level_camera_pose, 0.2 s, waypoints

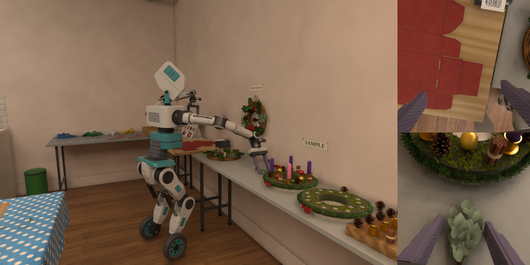R 442 515 1671, 19 87 -46, -92 -1 -40, 71. L -59 218 2462, 0 100 0, 64 0 -77, 128. Base. Camera 535, 0 14 99, 100 2 0
R611629668519587454408499460071 L485555865500600500564500423128 B500500500

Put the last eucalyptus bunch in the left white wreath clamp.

R610629668520587454408500460069
